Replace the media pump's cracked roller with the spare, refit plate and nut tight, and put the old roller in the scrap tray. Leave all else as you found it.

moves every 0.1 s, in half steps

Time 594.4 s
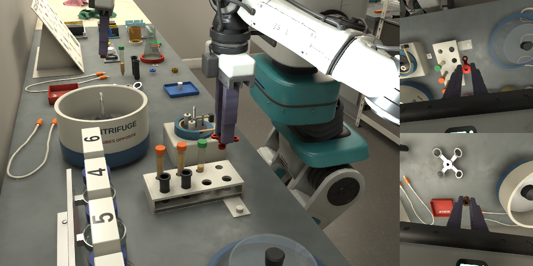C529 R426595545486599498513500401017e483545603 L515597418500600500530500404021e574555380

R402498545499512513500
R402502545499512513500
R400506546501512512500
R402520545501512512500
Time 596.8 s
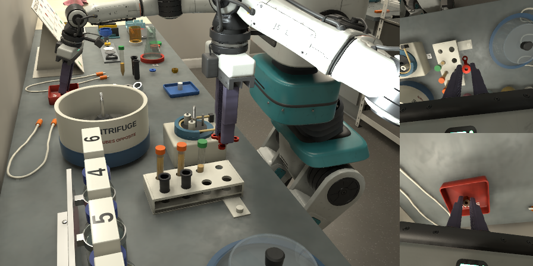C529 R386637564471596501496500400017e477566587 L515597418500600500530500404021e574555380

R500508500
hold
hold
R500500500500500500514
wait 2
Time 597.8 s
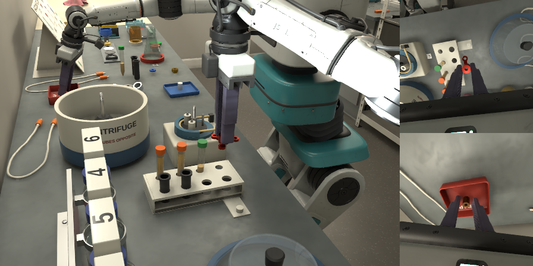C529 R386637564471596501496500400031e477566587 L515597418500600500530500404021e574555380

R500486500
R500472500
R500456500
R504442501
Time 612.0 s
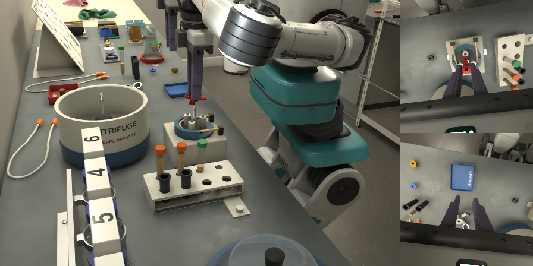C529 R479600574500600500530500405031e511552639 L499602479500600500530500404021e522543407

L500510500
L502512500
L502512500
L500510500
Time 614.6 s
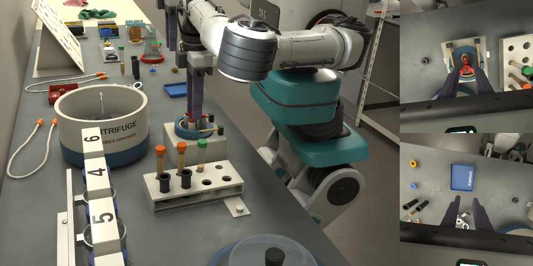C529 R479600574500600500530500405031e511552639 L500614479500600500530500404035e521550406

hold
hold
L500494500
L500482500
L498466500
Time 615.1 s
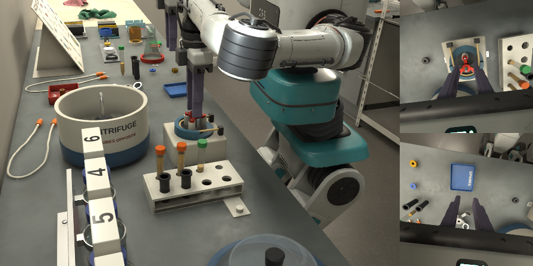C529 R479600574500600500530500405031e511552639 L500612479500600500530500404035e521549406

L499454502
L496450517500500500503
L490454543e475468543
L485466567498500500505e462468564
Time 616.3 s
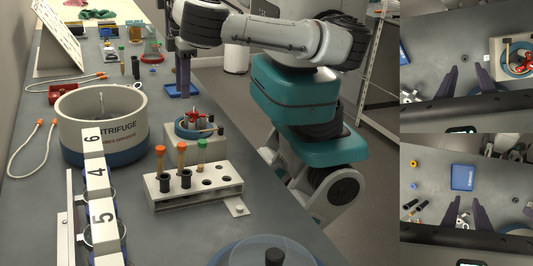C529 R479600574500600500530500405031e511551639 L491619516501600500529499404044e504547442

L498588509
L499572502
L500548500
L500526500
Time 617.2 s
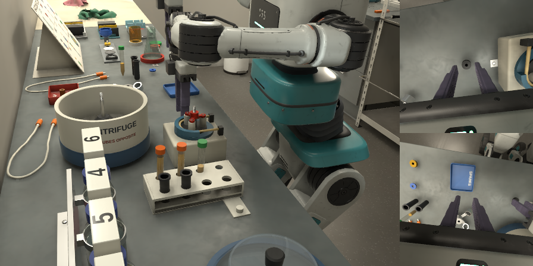C529 R479600574500600500530500405031e511551639 L490633517500600500530500404044e502556443

L500532500
L500536500e499510504
L500530500e499508504
L500520500
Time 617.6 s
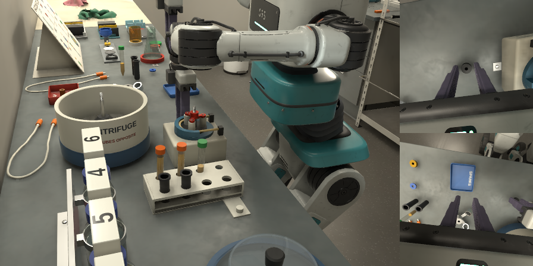C529 R479600574500600500530500405031e511551639 L490640517500600500530500404040e502559444

L500510500
hold
L500500500
L500500500500500500475
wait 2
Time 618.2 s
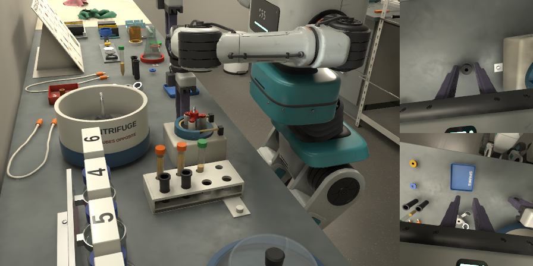C529 R479600574500600500530500405031e511551639 L490642517500600500530500404040e502560444

hold
hold
hold
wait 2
L500486500
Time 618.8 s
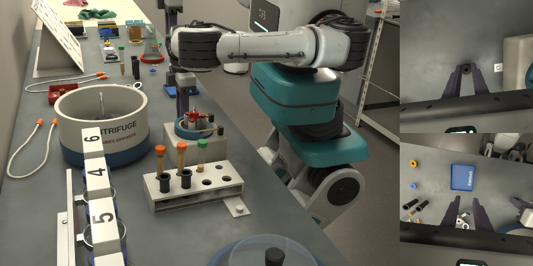C529 R479600574500600500530500405031e511551639 L490642517500600500530500404024e502560444

L500472500
L500456500
L502442500
L501424498
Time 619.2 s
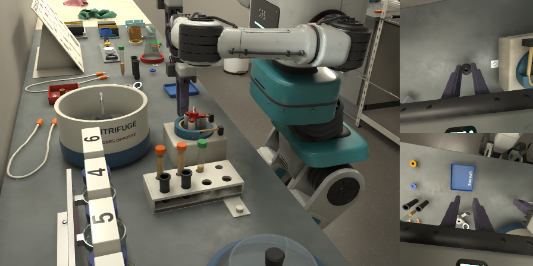C529 R479600574500600500530500405031e511551639 L491632517500600500530500404024e503555443

L501410496
L502402489e510446489
L505402478e514444480
L511410458
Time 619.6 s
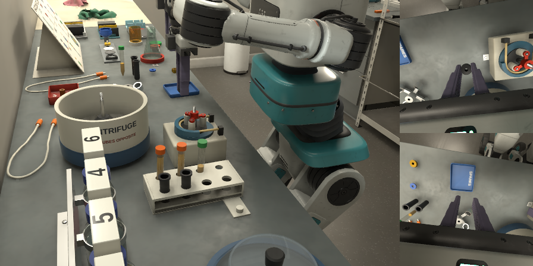C529 R479600574500600500530500405031e511551639 L491612514500600500530500404024e505544440

L516424437
L520452417
L521478405
L524496400
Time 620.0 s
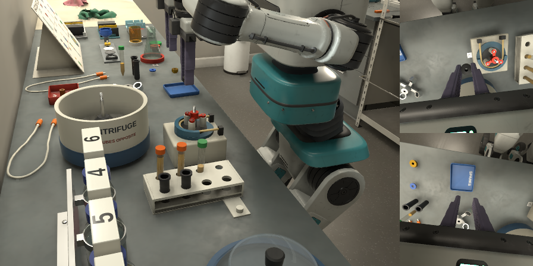C529 R479600574500600500530500405031e512551639 L495600497500600501529501404024e511540424

L524504402
L520510419
L514518443e534510453
L505524470
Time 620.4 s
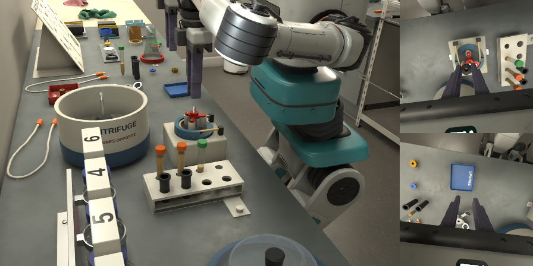C529 R479600574500600500530500405031e512551639 L499602480500600501530501404024e521543408

L502522491
L500516500
L500508500
hold
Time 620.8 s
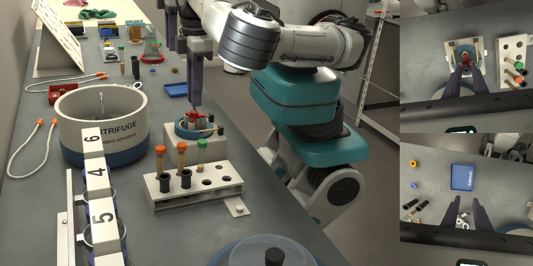C529 R479600574500600500530500405031e511551639 L500606479500600500530500404024e521545407

hold
hold
L498502500
L498504500
L500508502
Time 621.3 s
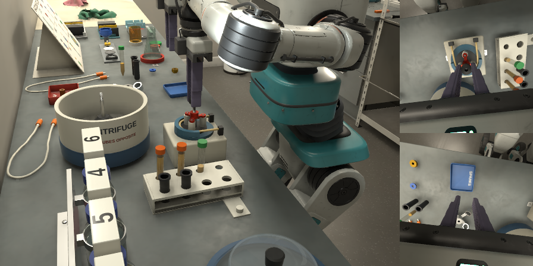C529 R479600574500600500530500405031e511551639 L499606479500600500530500404024e521545407

L500510502
L500510500
L500508500
L500510500
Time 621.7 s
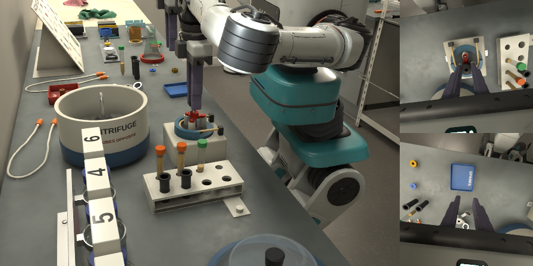C529 R479600574500600500530500405031e511551639 L499608479500600500530500404024e521546407

L500510500
L500510500
L500508500
L500506500
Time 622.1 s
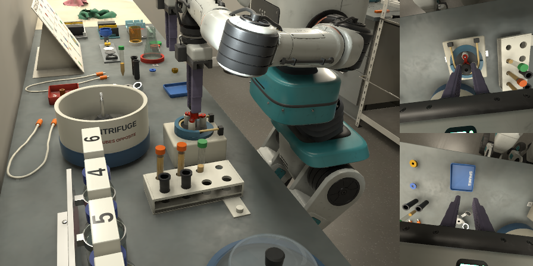C529 R479600574500600500530500405031e511551639 L499610479500600500530500404024e521547407

hold
hold
L500502500500534500500
L500502500500570500500
L500502500500592500500
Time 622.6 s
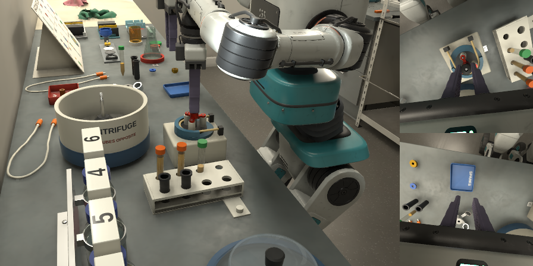C529 R479600574500600500530500405031e511551639 L499610479500600500505500400024e521549407

L500502500500604500500e498508500
L500502500500610500500
L500502500500610502500
L500502500500608502500
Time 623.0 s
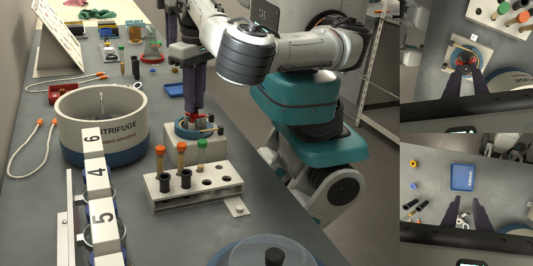C529 R479600574500600500530500405031e511551639 L499610479500600500425500434024e520551407

L500502500500608500500
L500502500500610500500e498508500
L500502500500610500500
L500502500500610500500
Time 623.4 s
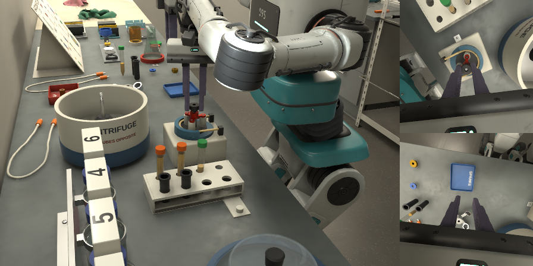C529 R479600574500600500530500405031e511551639 L499610479500600500400500500024e520554407

L500502500500608502500
L500502500500608502500
L500502500500610500500e499506502
L498502500500610500500
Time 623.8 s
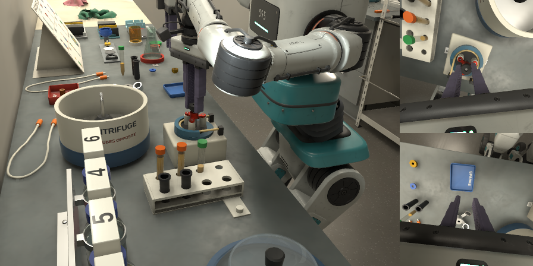C529 R479600574500600500530500405031e511551639 L500610479500600500440500580024e519556407

L498502500500608500500
L498502500500608502500
L498502500500608502500
L498502500500608500500e503490495
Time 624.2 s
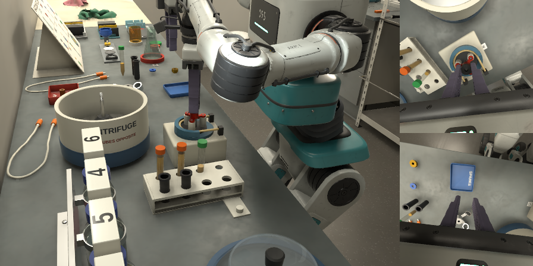C529 R479600574500600500530500405031e511552639 L500610479500600500518500598024e519559408

L498502500500610500500e503478497
L498502500500610500500
L498502500500604500511
L498502500500576500500
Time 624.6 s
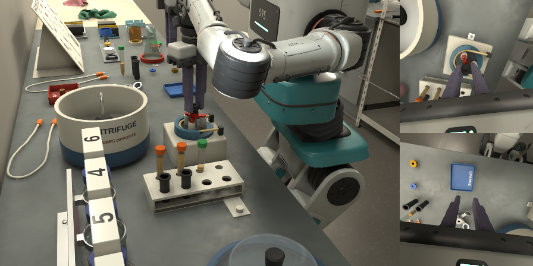C529 R479600574500600500530500405031e511551639 L499610479500600500578500563024e519557408

L498502500500546500500
L498502500500520500500
L500502500500506500500
hold
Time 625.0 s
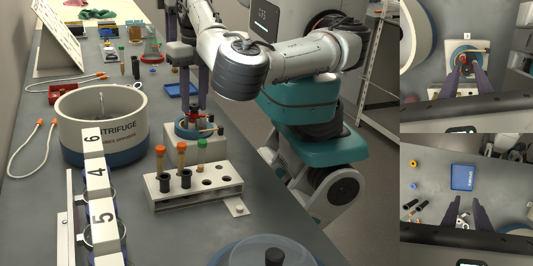C529 R479600574500600500530500405031e511551639 L499611479500600500589500545035e519558408

hold
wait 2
L500500500500468500500e503492495
L500500500502434500500
L500498500500414500500
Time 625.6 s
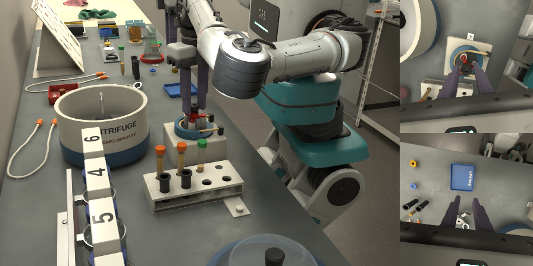C529 R479600574500600500530500405031e511551639 L499611479500600500576500565035e519557407

L500498500500402500500
L500500500500394500500e502486500
L500500500500392500500
L500500500500394500500
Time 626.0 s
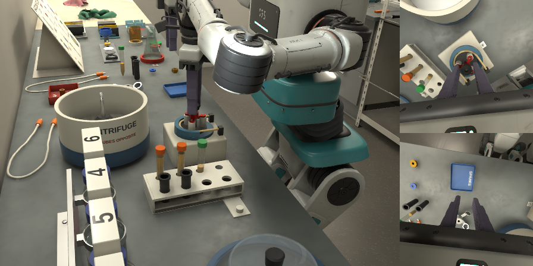C529 R479600574500600500530500405031e511551639 L499611479500600500519500598035e519555407

L500500500500394500500
L500500500500394500500e503486497
L500500500500394500500
L500500500500394500500
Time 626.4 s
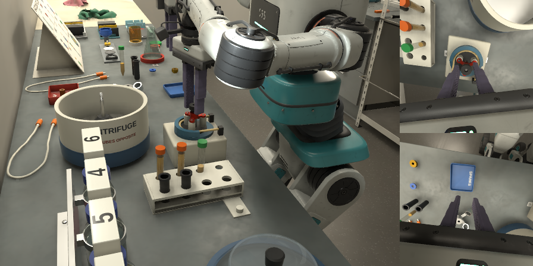C529 R479600574500600500530500405031e511551639 L499611479500600500434500575035e520552407

L500500500500394500500e503486497
L500500500500394500500
L500500500500394500500
L500500500500394500500
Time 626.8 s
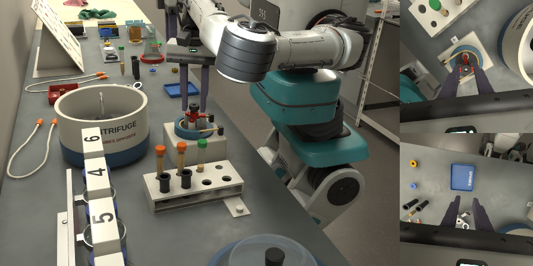C529 R479600574500600500530500405031e511551639 L499611479500600500400500505035e520550407

L500500500500394500500e504482499
L500500500500394500500
L500500500500394500500
L500498500502394500500
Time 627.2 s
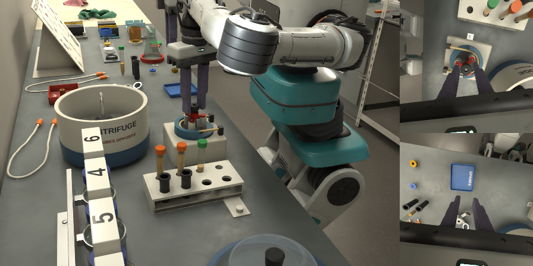C529 R479600574500600500530500405031e511551639 L499611479500600500427499431035e521547407

L500500500502394500500e506484499
L500500500500394500500
L500498502500394500500
L500500502500394500500
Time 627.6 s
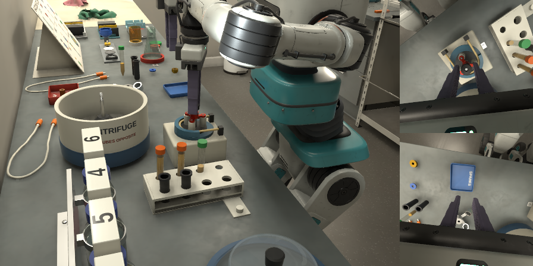C529 R479600574500600500530500405031e511551639 L499611479500600500499500400035e522544407

L500500500500394500500e504482501
L500500498502394500500
L500500500502394500500
L500500500500394500500e504482501
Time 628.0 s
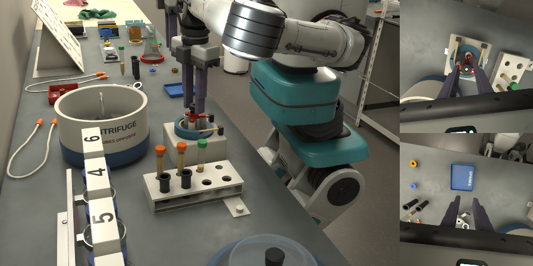C529 R479600574500600500530500405031e511551639 L499611479500600500564500423035e523540407

L500500500500396500500
L500500500500408500500
L500500500500424500500
L500500500500456500500
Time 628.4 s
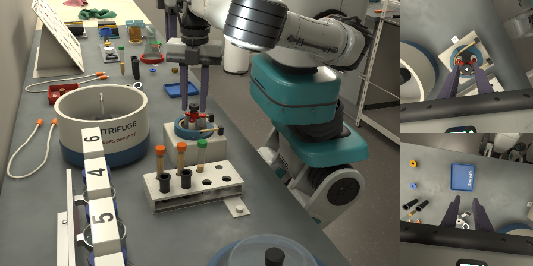C529 R479600574500600500530500405031e511551639 L499611479500600500600500491035e523537408

hold
L500500500500498500500
L500500500500500500480
hold
hold
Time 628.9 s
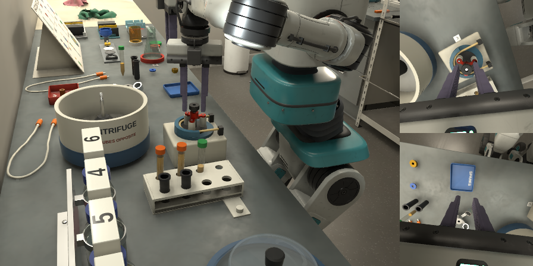C529 R479600574500600500530500405031e511551639 L499611479500600500600500498035e523537408

hold
hold
hold
L500500500500506500500
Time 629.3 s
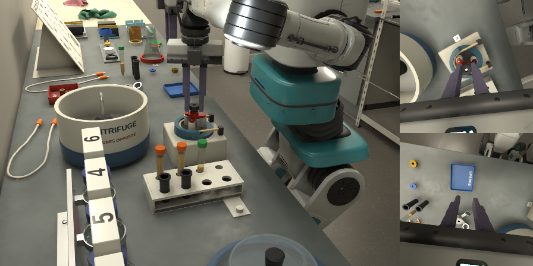C529 R479600574500600500530500405031e511551639 L499611479500600500600500498024e523537408

L500500500500534500500e501500498
L500500500500566500500
L500500500500590500500
L500500500500604500500
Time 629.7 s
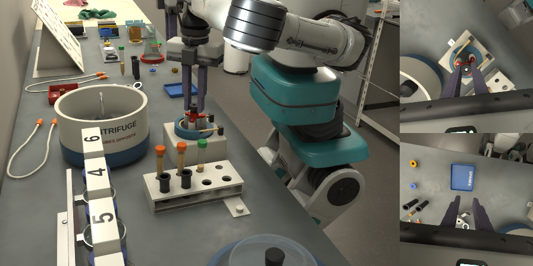C529 R479600574500600500530500405031e511551639 L499611479500600500589500455024e523539408

L500500500500608500500e497514497
L498500500500610500500
L498500500500610500500
L500500500500610500500
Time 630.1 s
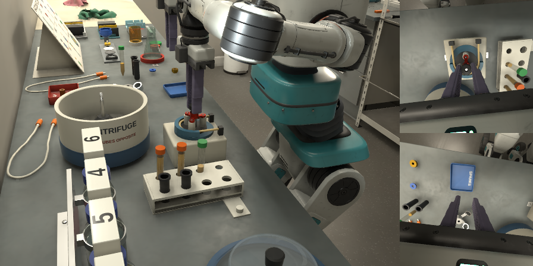C529 R479600574500600500530500405031e511551639 L499611479500600500528500404024e522543407

L500500500500610500500e498512499
L500500500500610500500
L500500500500608500500
L498500500500608500500
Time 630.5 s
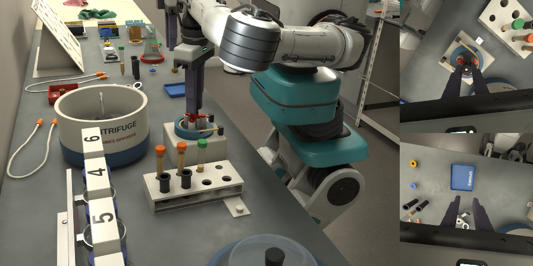C529 R479600574500600500530500405031e511551639 L499611479500600500448500414024e521546407

L500500500500610500500e497510503
L500500500500610500500
L500500500500610500500
L500500500500610500500
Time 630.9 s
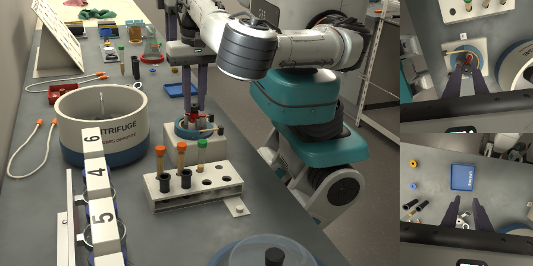C529 R479600574500600500530500405031e511551639 L499611479500600500402500481024e521549407

L498500500500610502500e498508500
L498500500500610502500
L500500500500608502500
L500500500500608502500
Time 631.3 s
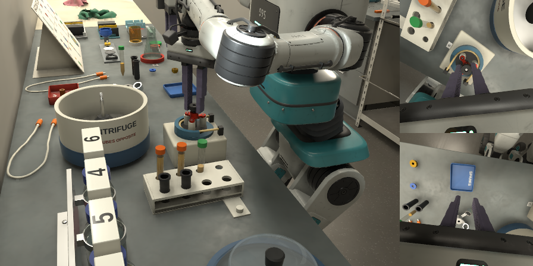C529 R479600574500600500530500405031e512551639 L499611479500600500419500559024e520552407

L500500500500610502500
L498500500500610502500e500504500
L498500500500610500500
L500500500500610500500
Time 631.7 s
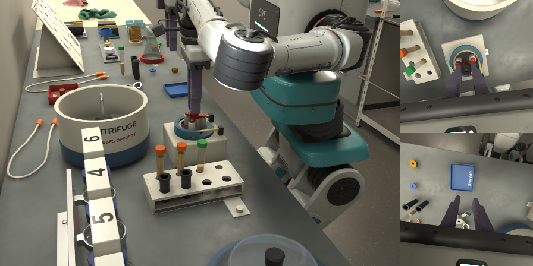C529 R479600574500600500530500405031e512551639 L499611479500600500479500598024e519554407

L500500500502610501500
L500500500500608500500
L500500500500608500500e499506502
L500500500502604500511
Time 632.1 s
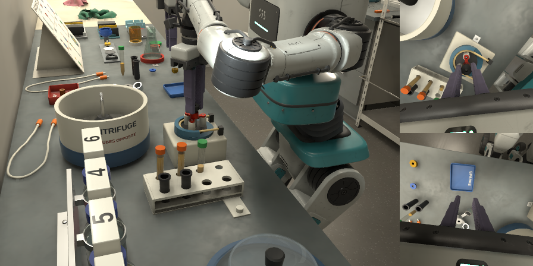C529 R479600574500600500530500405031e511552639 L499611479500600500557500582024e519557408

L500500500500578500500
L500500500500546500500
L500500500500522500500
hold
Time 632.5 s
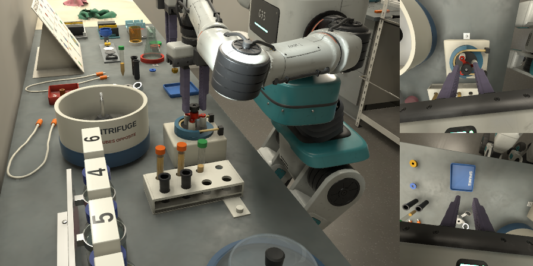C529 R479600574500600500530500405031e511552639 L499611479500600500590500543035e519558408

hold
hold
hold
L500500500500468500500
L500500500500436500500
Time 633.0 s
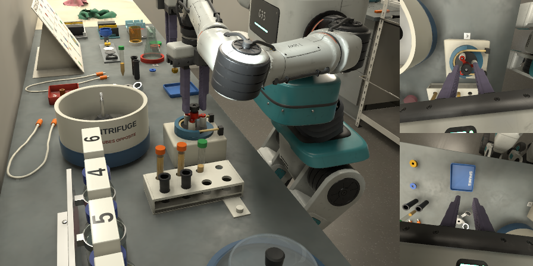C529 R479600574500600500530500405031e511552639 L499611479500600500586500551035e519558408

L500500500502414500500e503490497
L500500500502400500500
L500500500500394500500
L500500500500392500500e502488500
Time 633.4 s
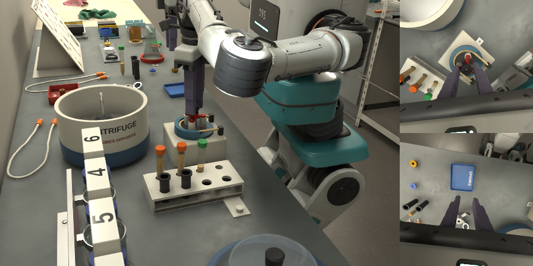C529 R479600574500600500530500405031e511551639 L499611479500600500531500595035e519556407

L498500500500394500500
L500498500500394500500
L500500500500394500500e502486500
L500500500500394500500
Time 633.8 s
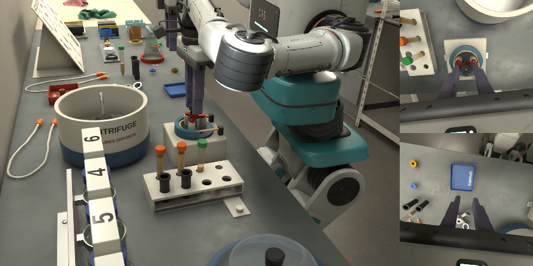C529 R479600574500600500530500405031e511551639 L499611479500600500462500592035e520553407

L500500500500392500500
L500500500500392500500
L500500500500394500500e503486497
L500500500500394500500
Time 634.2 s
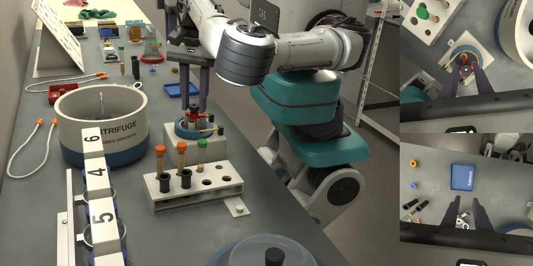C529 R479600574500600500530500405031e511551639 L499611479500600500404500526035e520551407

L500500500500394500500
L500500500502394500500e504482501
L500500500502394500500
L502500500500392498500
